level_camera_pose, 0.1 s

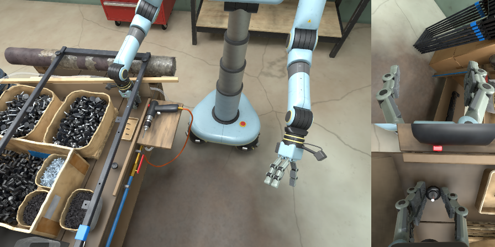R -308 931 715, 9 100 1, -15 3 -99, 27. L 273 785 240, -26 55 -80, -76 -63 -18, 104. Camera 938, -5 84 54, 100 6 0
R423733429509600501485503401027 L568696310474555420424437482104

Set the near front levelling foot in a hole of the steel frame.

R423733429509600501485503401018 L556692311463571440435434462104
